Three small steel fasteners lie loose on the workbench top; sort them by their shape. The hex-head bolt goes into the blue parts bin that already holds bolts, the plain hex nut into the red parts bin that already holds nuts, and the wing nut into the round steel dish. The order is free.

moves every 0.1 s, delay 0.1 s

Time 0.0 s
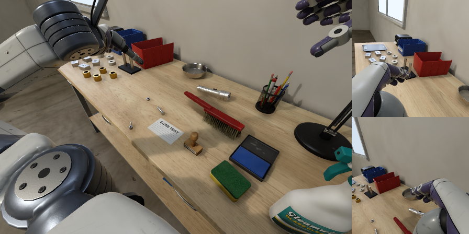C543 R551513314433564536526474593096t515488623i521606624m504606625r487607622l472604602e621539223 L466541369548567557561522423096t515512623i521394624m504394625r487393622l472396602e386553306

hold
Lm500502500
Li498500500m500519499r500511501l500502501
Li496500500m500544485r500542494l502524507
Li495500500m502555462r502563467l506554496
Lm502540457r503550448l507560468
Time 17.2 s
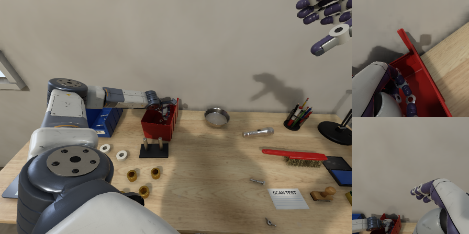C543 R551512314433564536526474593096t515488623i521606624m504606625r487607622l472604602e621538223 L489655415518598497481500402004t517467606i519440608m506456567r490459559l479459554e421568344

L500519499m500501500r500499500e508505504
L500514500t500499500i500503499m500500501r500500501
L500507501t501500500i500501500
L500503500t500501500i500499500m500499500r500501500
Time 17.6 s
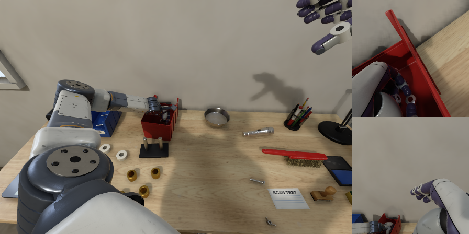C543 R551512314433564536526474593096t515488623i521606624m504606625r487607622l472604602e621538223 L489661415518598497481500402005t517468607i518440609m506456567r490459560l478459553e424569345

Lt500503500i500497500r500500499
Lt499505500i500495499
Lt500507501i500494499m500501503r500500502l500501502
Lt500506501i500496499m500501505r500500504l501502503
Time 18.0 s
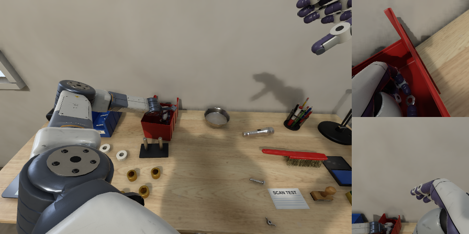C543 R551512314433564536526474593096t515488623i521606624m504606625r487607622l472604602e621538223 L489661415518598497481501402012t517473607i518435608m506456567r490459559l478460554e424569345

Lt500504500m500500505l501502503
Li499500500m500500504r500499503l501501503
Lm500500503r500500502
Lt500500499r500500502
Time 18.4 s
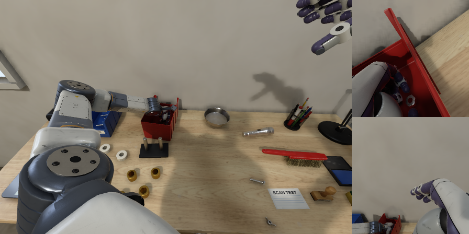C543 R551512314433564536526474593096t515488623i521606624m504606625r487607622l472604602e621538223 L489661415518598497481500402017t517476606i517433608m506456573r490459564l479462558e424569345

Lt500499500l500500501
Lr500501501
Lt500498500r500501501l500499501
L500495500
L500486500r500500501
L500472501t500498500
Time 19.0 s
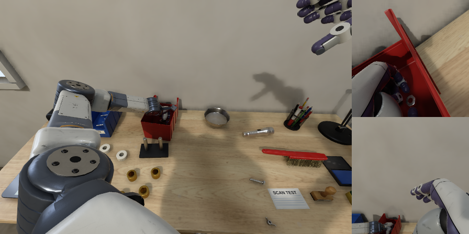C543 R551512314433564536526474593096t515488623i521606624m504606625r487607622l472604602e621538223 L489658415518598497481501402015t517474606i517433608m506456574r490460566l479461559e423568345

L500458500
L500449500500497500500
L501444498499491499500
L502448495497483498500
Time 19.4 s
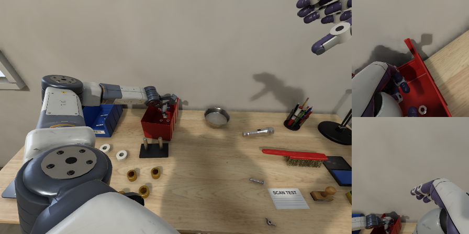C543 R551512314433564536526474593096t515488623i521606624m504606625r487607622l472604602e621538223 L489640415518598498486501401013t517473606i517433608m506456574r490460566l479461559e417562342

L505457490496476497500
L509467484495472496500
L513474477495470496500
L516482469494469496500
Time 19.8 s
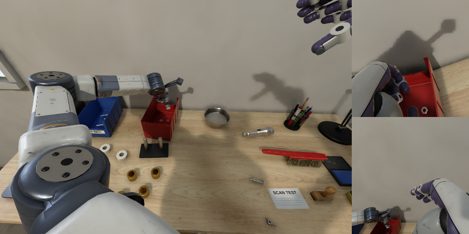C543 R551512314433564536526474593096t515488623i521606624m504606625r487607622l472604602e621538223 L492625409524597500522495403013t517473606i517433608m506456574r490460566l479461559e416560342

L521488461494469495500
L524496455493470495500
L527501450492470495500e526506514
L528506448492470495500t500501500e530507515
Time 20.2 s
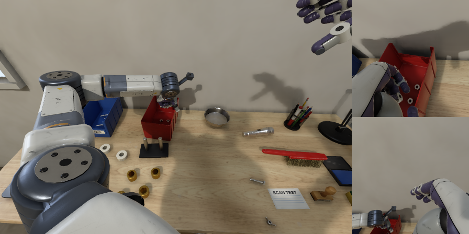C543 R551512314433564536526474593096t515488623i521606624m504606625r487607622l472604602e621538223 L501622392530595503559484421013t517473606i517433608m506456574r490460566l479461559e423561346

L529507448491470495500
L529509449491470495500
L529510451490471495500
L529512450490471495500
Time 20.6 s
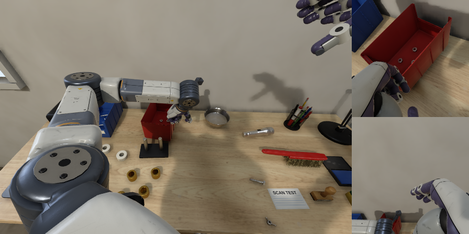C543 R551512314433564536526474593096t515488623i521606624m504606625r487607622l472604602e621538223 L512625372536593506583471453014t517474606i517433608m506456574r490460566l479461559e435566351

L531514450490470496500
L532516450490470498500
L534518450490470499500e546516505
L534519451490471499500i500499500e544511503
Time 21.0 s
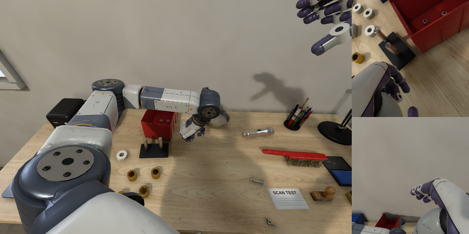C543 R551512314433564536526474593096t515488623i521606624m504606625r487607622l472604602e621539223 L526631350536593509593464499014t517474606i517433608m506456574r490460566l479461559e452574353

L535520452490471499500e542514500
L535520454490471498500
L536519454491471498500
L537515455491473499500
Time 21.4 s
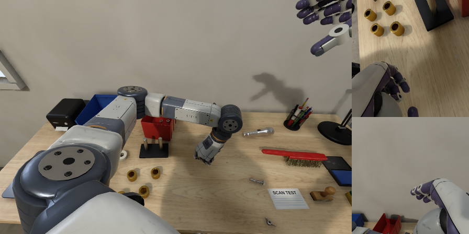C543 R551512314433564536526474593096t515488623i521606624m504606625r487607622l472604602e621538223 L538638334534593511587464535014t517474606i517432608m506456574r490460566l479461559e468580352

L539513454490476499500
L541510454489481499500
L542507455488487500500
L543503457488492500500t500501500
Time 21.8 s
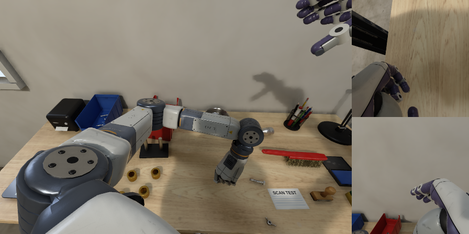C543 R551512314433564536526474593096t515488623i521606624m504606625r487607622l472604602e621538223 L554642315531595507574472561014t517474606i517432608m506456574r490460566l479461559e483589347

L543501458488494501500
L544500458488494501500
L544499459489494501500
L543501461489494501500
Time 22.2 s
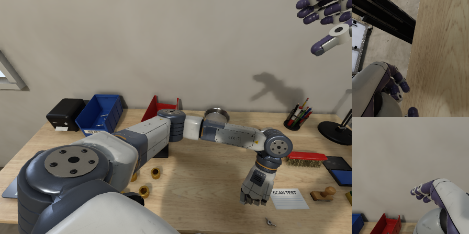C543 R551512314433564536526474593096t515488623i521606624m504606625r487607622l472604602e621538223 L571642298529596494568484571015t517474606i517432608m506456574r490460566l479461559e500593337

L539506465489494501500
L530512473489494502500
L519516484490495502500
L508514493492496501500
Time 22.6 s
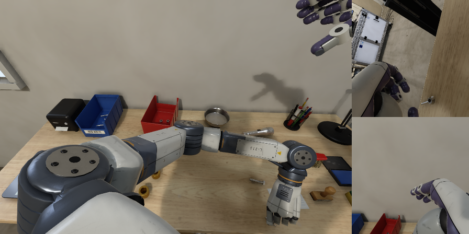C543 R551512314433564536526474593096t515488623i521606624m504606625r487607622l472604602e621538223 L584646287527595482563497578015t517474606i517432608m506456574r490460566l479461559e511596328

L502508498
hold
hold
hold
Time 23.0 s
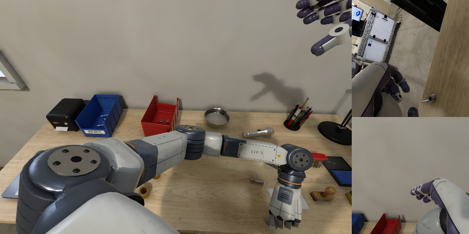C543 R551512314433564536526474593096t515488623i521606624m504606625r487607622l472604602e621538223 L584648286527594479561500579015t517474606i517432608m506456574r490460566l479461559e511598327

L503507495
L505515491t500497499i500503499m500500499r500500499l500500499
L505524488500500501500t500496500i500504500m500500501r500501500l500500501
L504527490501499501500t500498500i500502500m500501500r500500499l501500500
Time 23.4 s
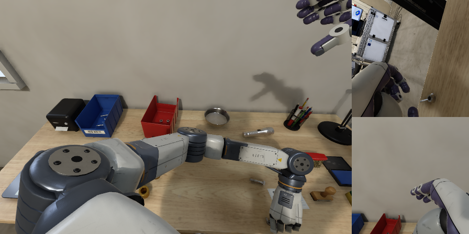C543 R551512314433564536526474593096t515488623i521606624m504606625r487607622l472604602e621538223 L586653283527594479561500579012t517472606i517434607m506456573r490460566l478461559e513600324

L503525494t500498501i500502501m500500501r500500501l500500501
L501518498t500500499i500502500m500500499r500499500l500500499
L500510500t500499500i500501500m500500501r500500501l500501500
Li500503499m500500499r500500499l500500499
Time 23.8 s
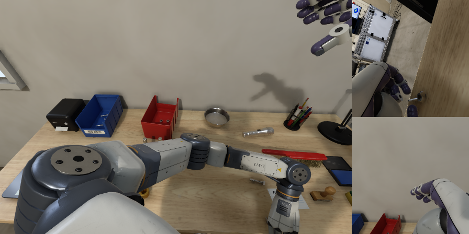C543 R551512314433564536526474593096t515488623i521606624m504606625r487607622l472604602e621538223 L586661281526594480561500580009t517471606i518436608m506457574r490459566l478461559e514602321

Li500500499m500500501r500501500l500500501
Li500499500
hold
Lt500495500i500504500
Lr500499500
Li501505500
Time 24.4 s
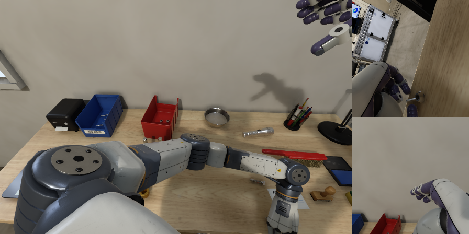C543 R551512314433564536526474593096t515488623i521606624m504606625r487607622l472604602e621538223 L586661281526594480560500580005t517468606i518438608m506457574r490460566l478461560e514602321

Li500505500
Li500505500
Lt500503500i500505500
Li501505500
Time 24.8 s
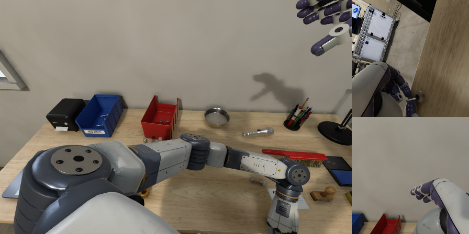C543 R551512314433564536526474593096t515488623i521606624m504606625r487607622l472604602e621538223 L586661281526594480560500580000t517465606i519444608m506457574r490460566l478461560e514602321

Li501505500
Lt501497499i501501499m500500499r500500499l501500499
Lt500496500i500502500m500499500r500501500
Lt500496500
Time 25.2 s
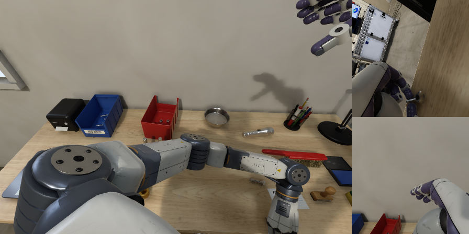C543 R551512314433564536526474593096t515488623i521606624m504606625r487607622l472604602e621538223 L586661281526594480560500580000t517466606i520448607m506457574r490460566l479461560e514602321

Lt500496500
Lt500499500i500501499r500499500
Lt501498498i501503497m500500499r500499499
Lt501496497i501506496m500500497r500500497l500500497
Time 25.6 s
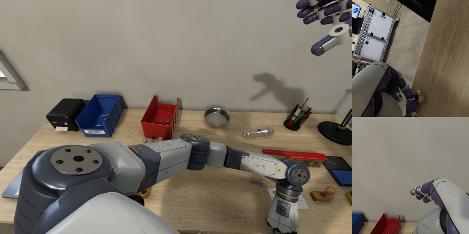C543 R551512314433564536526474593096t515488623i521606624m504606625r487607622l472604602e621538223 L586661281526594480560500580000t517464606i519448608m506456574r490460566l479461559e514602321

Lt501495497r500500497
Lt501495498m500500497r500500497
L500499500t500494498i501505498m500500497r500500497l501499498
L500494501500499500500m500500497r500500497l501499498
